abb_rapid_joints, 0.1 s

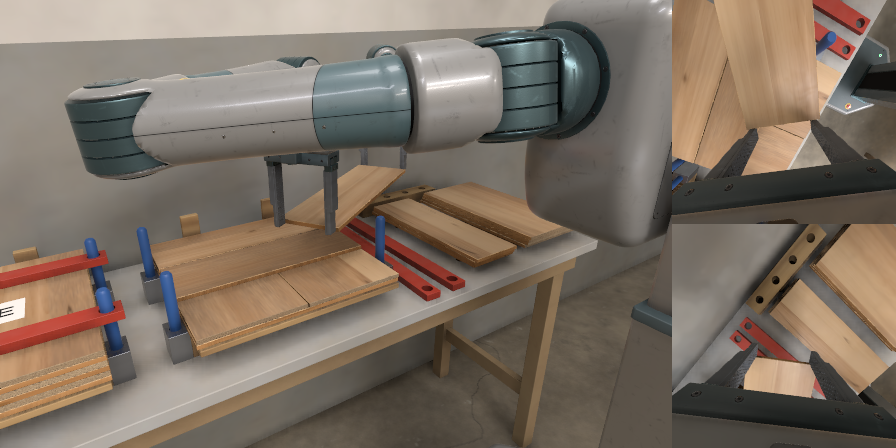R joints 88 14 -88 82 -94 93 -56, 661 -19 190, 2 -4 -100, -83 -56 0, 96. L joints 80 67 -79 134 -91 96 11, 425 333 187, -4 2 -100, -83 -56 2, 97. Torso joints 681. Base. Camera -298 681 524, 80 -46 -39, -51 -86 -2
T_ROB_R: MoveAbsJ [88.2,13.8,-87.8,82.0,-94.3,92.9,-55.9], vmax, fine, tool0;
T_ROB_R: g_MoveTo 95.9;
T_ROB_L: MoveAbsJ [80.0,66.8,-79.5,133.8,-90.8,95.7,10.7], vmax, fine, tool0;
T_ROB_L: g_MoveTo 97.1;
Set_torso [680.9];
Set_base [0.0,0.0,0.0];

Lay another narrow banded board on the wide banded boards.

T_ROB_R: MoveAbsJ [87.5,11.3,-86.8,89.6,-92.4,93.1,-38.2], vmax, fine, tool0;
T_ROB_R: g_MoveTo 95.5;
T_ROB_L: MoveAbsJ [81.5,75.5,-80.7,130.1,-91.1,92.1,-9.7], vmax, fine, tool0;
T_ROB_L: g_MoveTo 96.4;
Set_torso [678.6];
Set_base [0.0,-0.2,0.0];
